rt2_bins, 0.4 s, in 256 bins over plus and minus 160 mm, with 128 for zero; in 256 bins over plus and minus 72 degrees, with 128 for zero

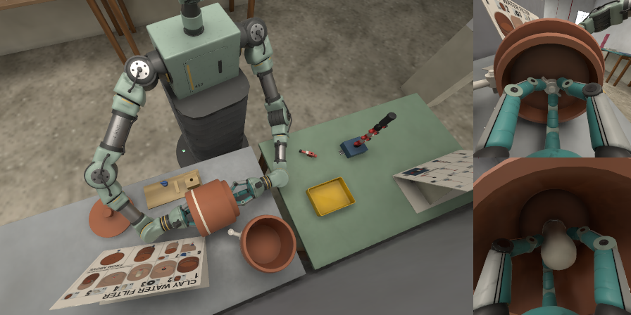R 492 -226 100, 11 99 1, 58 -6 -81, 42, tips 0 -23 143, 34 15 147, -26 5 144. L 504 -124 96, -10 -100 0, -76 8 64, 18, tips 0 17 147, 13 -11 146, -16 -7 146. Base. Camera 680 -217 1008, -33 21 -92, 48 88 3

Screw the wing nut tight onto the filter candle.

0 128 128 128 128 128 128 208 128 135 123 118 123 117 139 126 119 128 128 128 128 128 128 205 129 145 134 145 114 137 108 119 137 128 128 128
